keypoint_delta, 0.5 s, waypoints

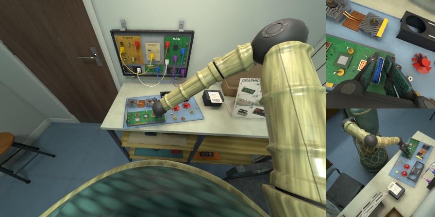R -38 626 542, -9 81 58, 99 0 15, 16. Camera 680, 0 74 67, 100 0 0

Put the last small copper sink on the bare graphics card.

R501480500496501499505501500
